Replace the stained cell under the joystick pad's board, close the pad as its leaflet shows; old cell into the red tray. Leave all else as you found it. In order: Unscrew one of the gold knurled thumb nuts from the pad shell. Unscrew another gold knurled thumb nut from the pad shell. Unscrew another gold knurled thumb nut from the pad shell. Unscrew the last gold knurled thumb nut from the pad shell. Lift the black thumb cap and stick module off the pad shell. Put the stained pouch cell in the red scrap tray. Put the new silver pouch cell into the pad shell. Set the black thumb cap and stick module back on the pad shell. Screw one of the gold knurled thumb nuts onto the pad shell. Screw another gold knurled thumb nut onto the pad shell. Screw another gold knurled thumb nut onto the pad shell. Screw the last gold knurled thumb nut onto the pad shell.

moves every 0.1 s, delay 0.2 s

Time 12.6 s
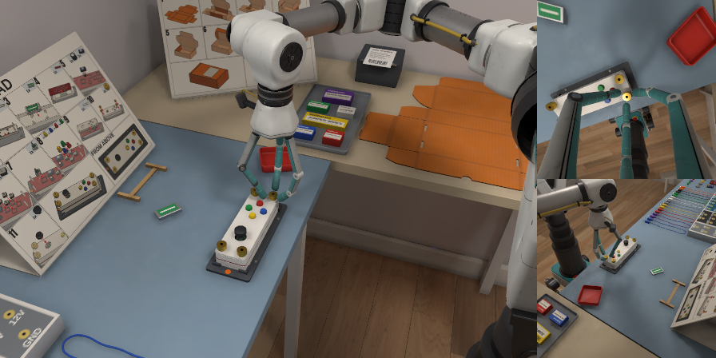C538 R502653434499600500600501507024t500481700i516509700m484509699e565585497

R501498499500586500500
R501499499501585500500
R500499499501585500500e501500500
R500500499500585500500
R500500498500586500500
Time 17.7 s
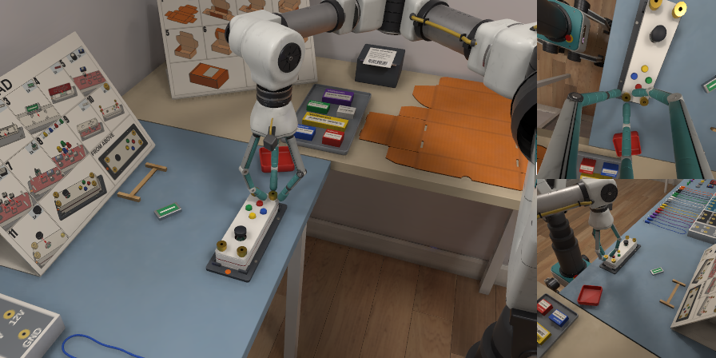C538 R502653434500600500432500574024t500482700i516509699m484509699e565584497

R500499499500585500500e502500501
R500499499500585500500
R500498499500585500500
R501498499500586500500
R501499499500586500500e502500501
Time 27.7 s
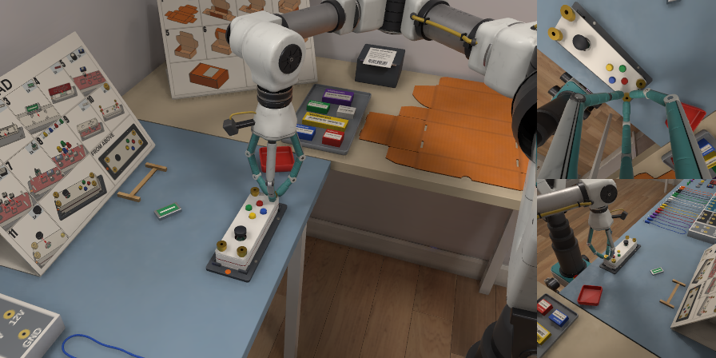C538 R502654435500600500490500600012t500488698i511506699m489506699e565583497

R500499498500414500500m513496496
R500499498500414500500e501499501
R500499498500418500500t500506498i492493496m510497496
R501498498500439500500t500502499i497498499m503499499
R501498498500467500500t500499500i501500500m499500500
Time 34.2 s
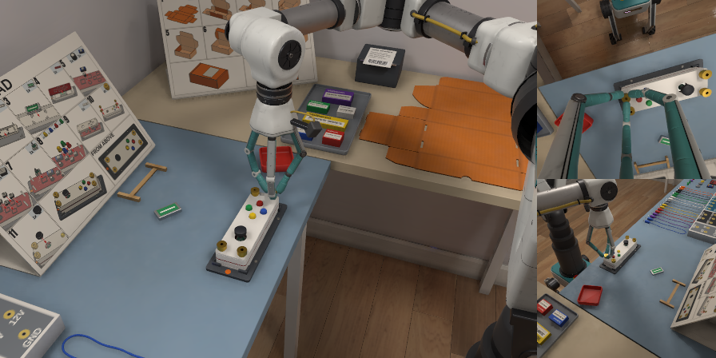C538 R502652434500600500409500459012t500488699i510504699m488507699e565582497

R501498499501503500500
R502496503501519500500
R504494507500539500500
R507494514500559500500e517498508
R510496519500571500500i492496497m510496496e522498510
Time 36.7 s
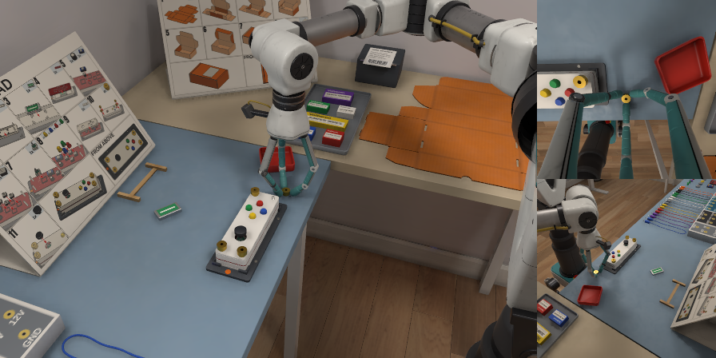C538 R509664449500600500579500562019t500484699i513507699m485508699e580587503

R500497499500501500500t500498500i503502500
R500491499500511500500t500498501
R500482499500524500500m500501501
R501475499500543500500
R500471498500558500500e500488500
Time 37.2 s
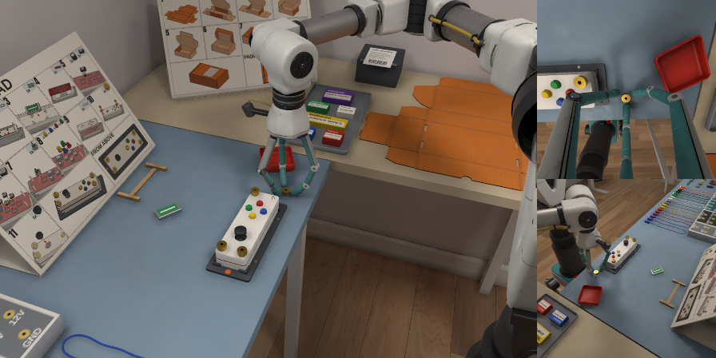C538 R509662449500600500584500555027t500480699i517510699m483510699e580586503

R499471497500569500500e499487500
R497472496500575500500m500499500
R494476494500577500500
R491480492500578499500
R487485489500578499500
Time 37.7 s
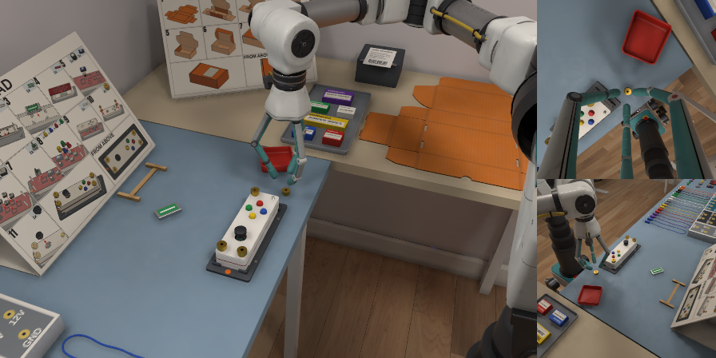C538 R508652449499600500596501473027t500480700i517510699m483510700e579582503

R483490486500578499500t500501500m501500500e479495492
R480494483500578499500i499500500e477495491
R478496482500578500500
R477498481500578500500
R477500481501577500500
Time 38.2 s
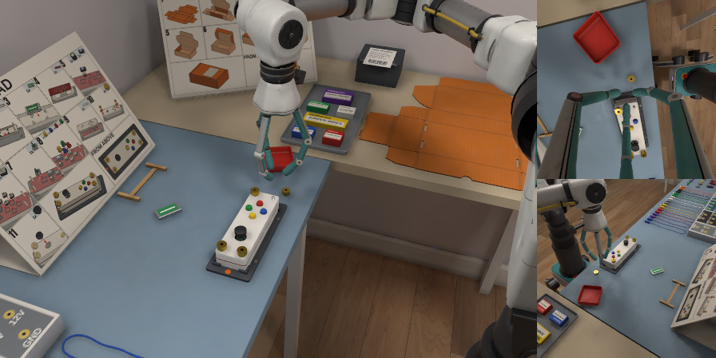C538 R501648443500600500518500402026t500481700i517510699m483510700e571580499

R479507482500570500500
R482514485500559500500
R488518490500540500500
R494517494t500503500i498499501m503498500
R498512497t500505500i497498501m505497500
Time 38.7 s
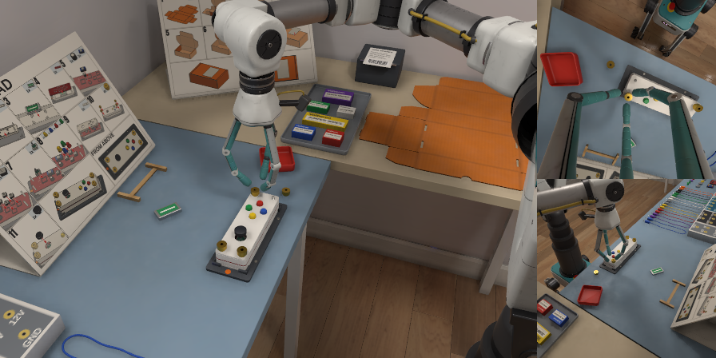C538 R494652438500600500445500417025t500481700i517510699m483510700e562582495

Rt500505500i496498500
Rt500505500i495497500m504497500
Rt500504499i494496498m505497498
Rt500508497i490494496m510494496
Rt500511496i486492494m514492494
Rt500511496
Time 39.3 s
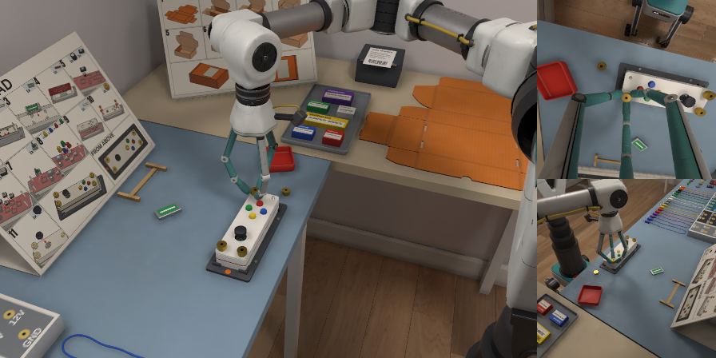C538 R493655438500600500438500422012t500488699i510507699m490506699e561583495

Ri488492495
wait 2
R500499498500476500500e501497501
R500499498500451500500
R500499499500429501500
R500498499500420501500i489490495
R500498499500416501500
R501499498500415500500
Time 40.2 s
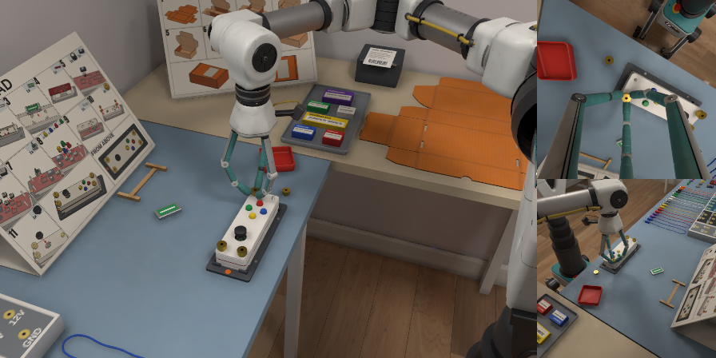C538 R493655438500600500481500402012t500487699i510507699m490506699e561583495

R501499498501414500500e500499500
R501499499501414500500
R501499499500414500500
R500499499500414500500
R500499499500415500500e502500501
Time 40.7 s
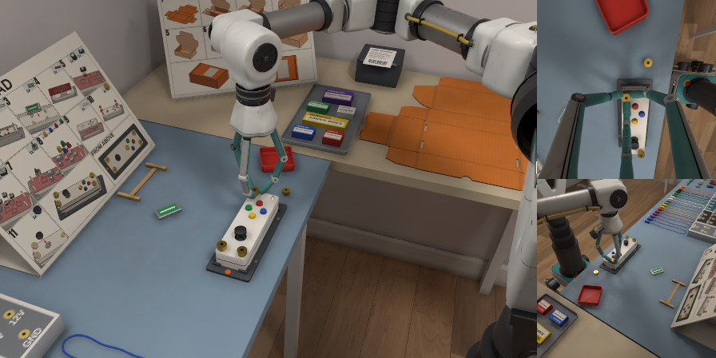C538 R493655438500600500580500439012t500487699i511507699m490506699e561583495

R500499499500415501500m512491495
R501499498500415501500
R500499498500414500500
R500499498500414500500e500499500
R500499498500414500500
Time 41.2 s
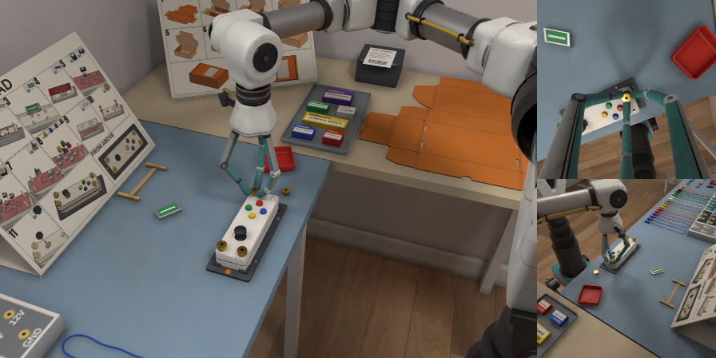C538 R493655438500600500589500545012t500487699i511507699m490506699e561583495

R500499498500414500500
R501499498500414500500
R500499498500414500500
R501499498500414500500
R500499498500415500500i490489495m512491495e502499501
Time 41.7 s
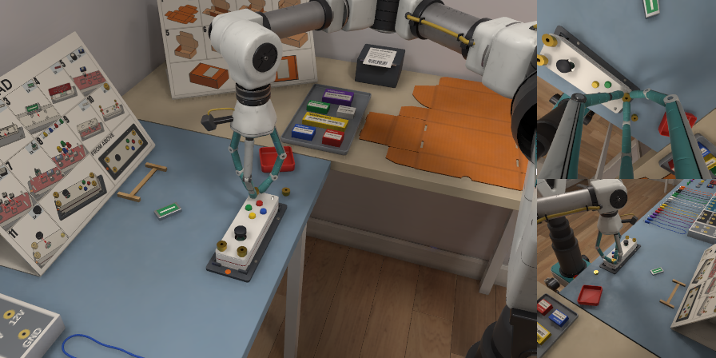C538 R493655438500600500498500600012t500488699i511507699m490506699e561583495

R501499498500415500500
R501499498500415500500
R501499498500418500500t500507497i492492496m509494496
R500498499500438500500t500502499i497498499m503498499
R500498499500466500500t500499500i500501500m500501500
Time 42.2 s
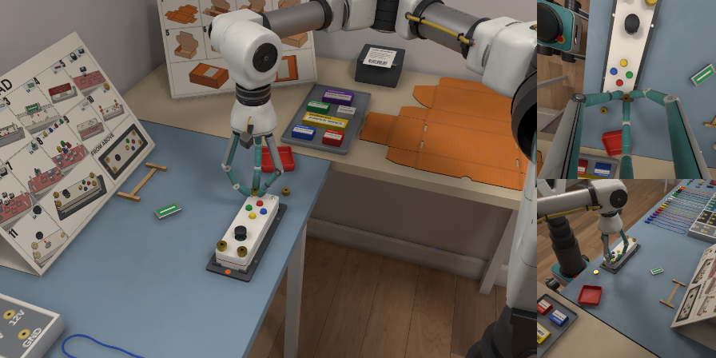C538 R493655438500600500409500542012t500488699i511506699m489506699e561582495

R500497499500508500500t500499500i501501500m499501500
R501497499500543500500t500499500i502501500e502498501
R501496499500567500500t500498500i503501500m499501500
R501496499500579500500t500497500i503502500m498502500
R501497499500583500500
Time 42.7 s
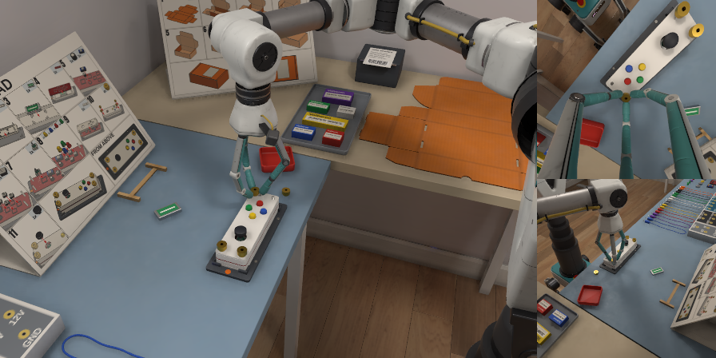C538 R493654438500600500404500527017t500485699i512508699m487507699e561582495

R500498499500585500500i502501500m498501500
R500499499500585500500t500499500m498501500e500499500
R500499499500585500500
R501498499500585500500
R501498498500585500500
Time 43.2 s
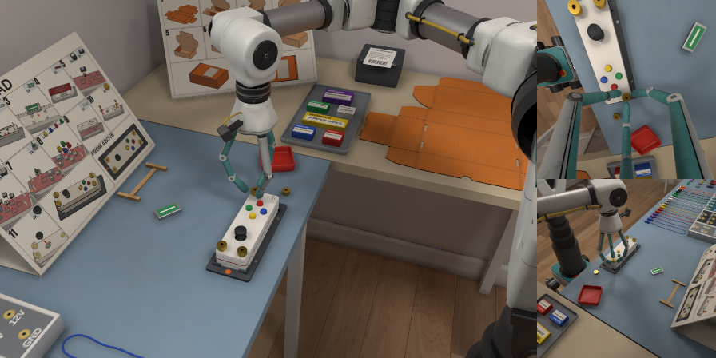C538 R493654438500600500479500598024t500482699i516510699m484509700e561582495

R501498498500586500500
R501499498500586500500e502500501
R500499499500586500500
R500499499500585500500
R500499499500585500500
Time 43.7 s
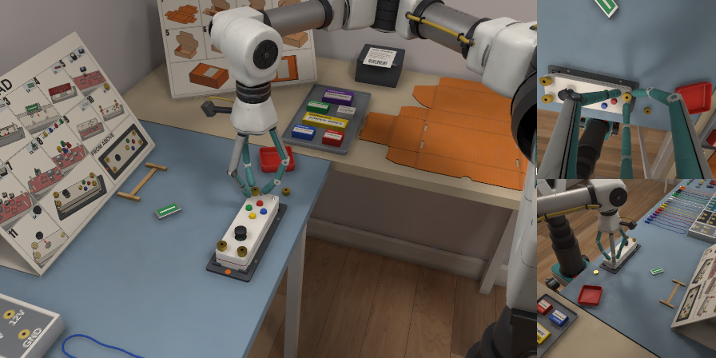C538 R493654438500600500579500562024t500482699i516510699m484509700e561582495

R501499499500585500500e502499501
R501498499500586500500
R501498499500586500500
R500498498500586500500
R500499499500585499500
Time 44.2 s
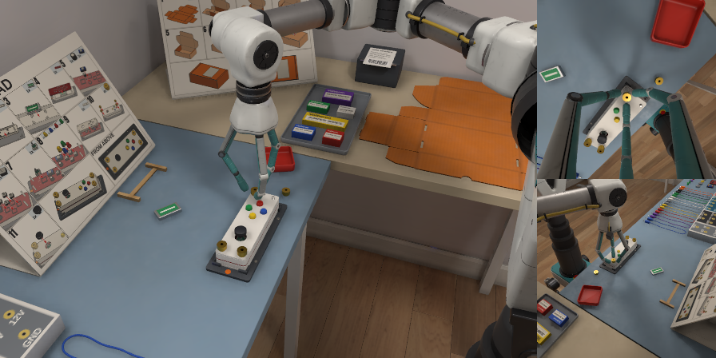C538 R493653438499600500590500456024t500482699i516510699m484509700e561581495

R500499499500585499500e500500500
R501500499500585499500
R501500499500585500500
R501501498500582500500t500502500i498498500m503499500
R500501498500561500500t500504500i496497500m505497500
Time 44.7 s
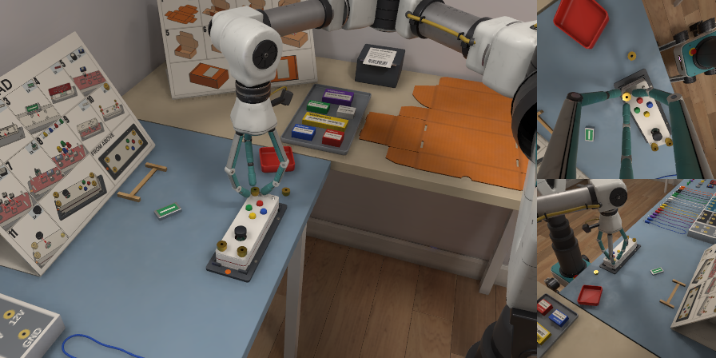C538 R493654438500600500500500400024t500482699i516510699m484509700e561582495

R500502498500538500500
Rt500504500i496498500m504497500
R501501499500503500500t500499500i499500500m501499500
R501500499500478500500t500504499i495497498m506497498e501498501
R501500499500452500500t500508497i490494496m511494495
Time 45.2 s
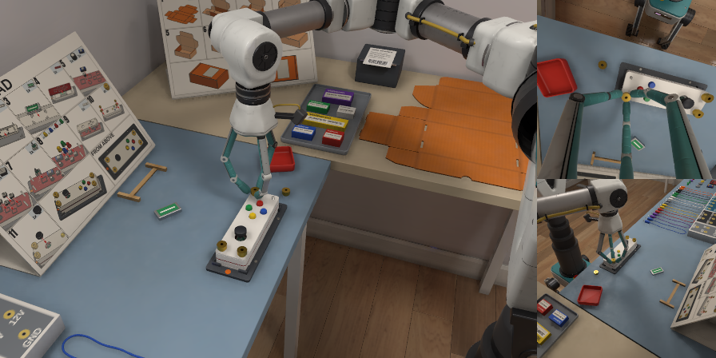C538 R493654438500600500439500421015t500485699i512507699m488507700e561583495

R500499499500431500500t500511496i488492495m514492494
R501499499500421500500t500506498i493494497m509496496
R501498499500417500500i492493497m510497497
R501498499500415501500t500506498i490492496m512496496e503499501
R501499499500414501500t500507497i489491495m513496495
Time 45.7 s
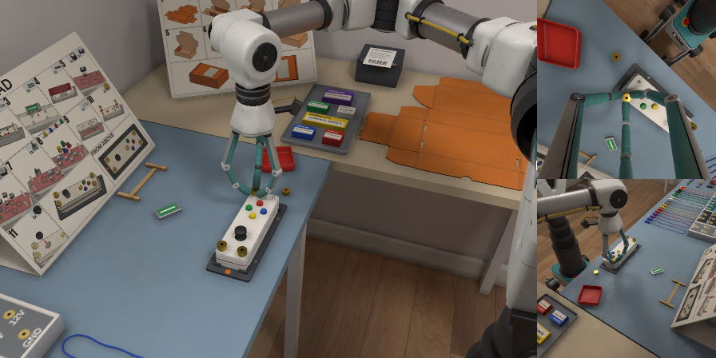C538 R493655438500600500503500400012t500487698i511507699m489505699e561582495

R500499499500414501500t500508497m514495495
R500499498501415501500
R500498499501415500500t500508498m513496495
R500498499501415500500i488491495
R500498499500414500500e501499501
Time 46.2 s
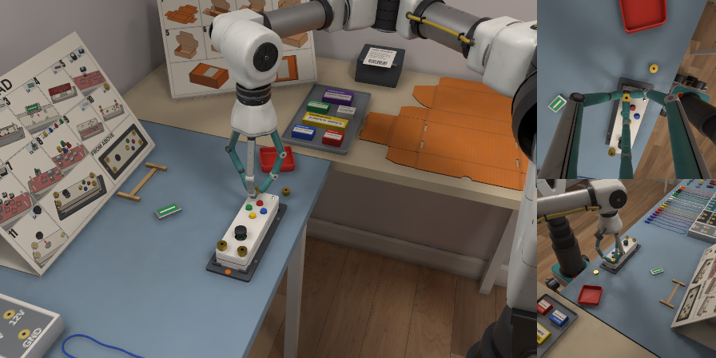C538 R493655438500600500591500458012t500487698i511507699m490505699e561582495

R500499499500414500500
R500499499500414500500
R500499498500414500500
R500499498500414500500
R500499498499414500500e502500501
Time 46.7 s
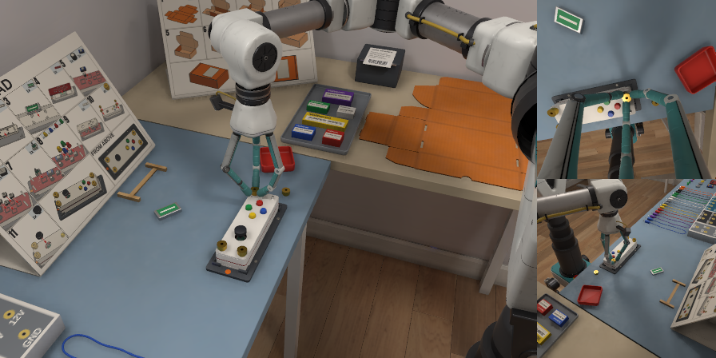C538 R493655438500600500577500564012t500487698i511507699m489506699e561582495

R500499498499414500500i488490495m514496495
R500498499500415500500
R500499498500415501500
R500499498500415500500
R500499498500414500500e503500502
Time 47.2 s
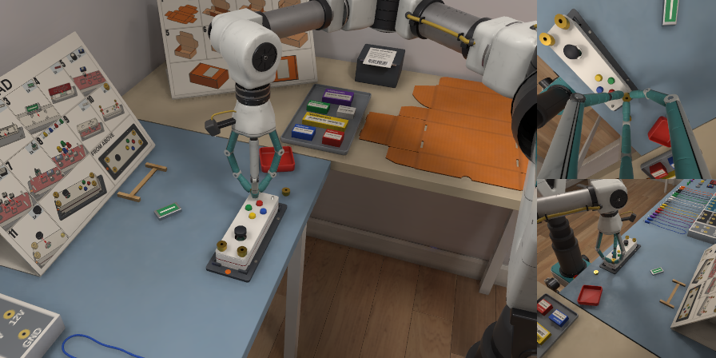C538 R493655438500600500476500597012t500487698i511507699m489506699e561582495

R500499498500414500500
R500499498500418500500t500506498i491493496m511497496
R501498498500438500500t500502499i497498499m504499499
R501498498500462500500t500499500i501500500m499500500
Rt500499500i501501500m499501500
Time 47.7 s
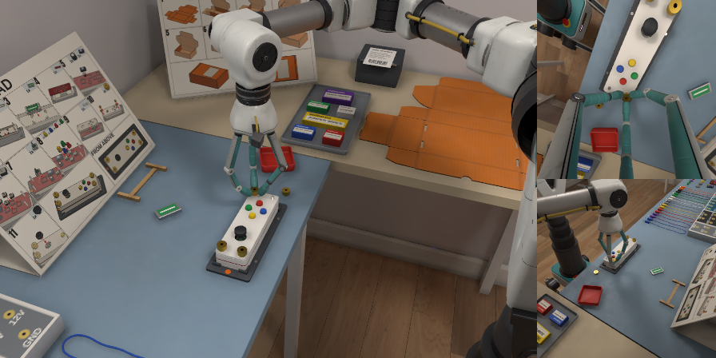C538 R493655438500600500402500522012t500487698i511507699m489506699e561582495

Rt500498500i502501500m499502500
Rt500498500i502501500m499502500
hold
hold
Rt500499500i502500500m498501500
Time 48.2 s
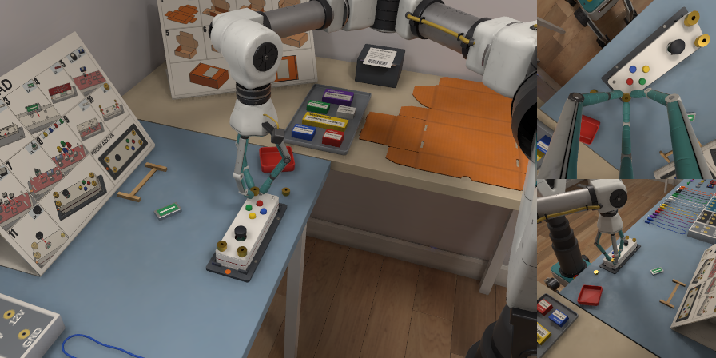C538 R493654438500600500400500499019t500484698i513509699m486508699e561582495

R500498499500504500500t500498501
R500498499500525500500i502501500m498501500
R500497499500549500500m499501500e500498500
R501497499500569500500t500499500
R501497499500580500500
R501497498500584500500
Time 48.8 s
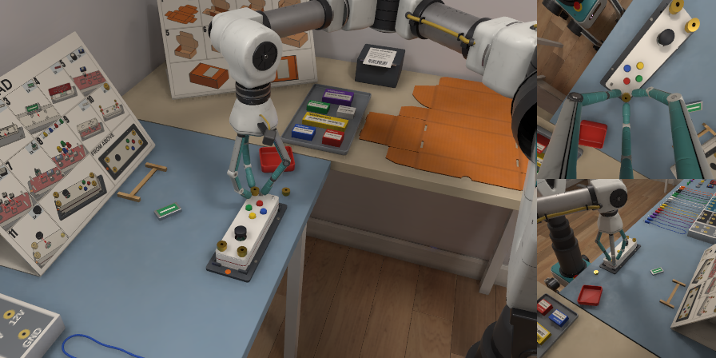C538 R493654438500600500411500545024t500481699i516510699m484509699e561582495

R501498498500585500500i501500500
R500498498500585500500e502499501
R500499499500585500500
R501498499500585500500
R501499499500585500500
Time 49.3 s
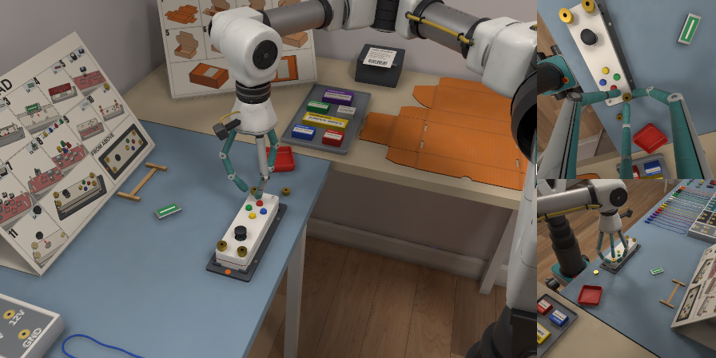C538 R493654438500600500490500599025t500481699i517510699m484509699e561581495

R501499499500586500500e502500501
R500499499500586500500
R500498499500586500500
R500498499500585500500
R501498499500585500500e500499500
